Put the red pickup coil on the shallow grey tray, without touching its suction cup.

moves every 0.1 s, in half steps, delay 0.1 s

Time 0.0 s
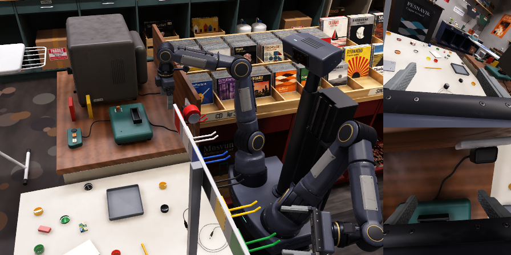C537 R477703570500600500531500405110e553661575 L569696399401507512509463593110e635663463

hold
R502496501 L500496500
R500490500e500492500 L500490500e500492500
R500482500e500482500 L502482501e500482500
R500476500e500472500 L502476501e498472499
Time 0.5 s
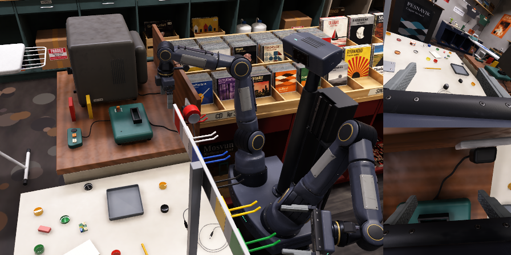C537 R477701570500600500531500405110e553659575 L568694399401507512509463593110e635661464

R502468501e502466501 L502468501e498466499
R503458499e500460500 L500460500e500460500
R502450501e500456500 L501450498e502458501
R500444500e497456498 L503444499e502456504
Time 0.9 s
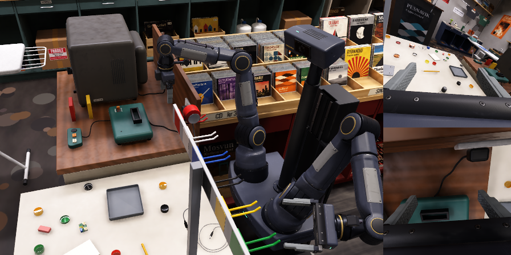C537 R477693570500600500531500405110e553651575 L568686399401507512509463593110e635653464

R500448500e497456498 L502448501e502458504
R500454500e500456500 L502454501e501456503
R502458501e502456501 L500458500e498456499
R502458501e502456501 L500458500e498456499
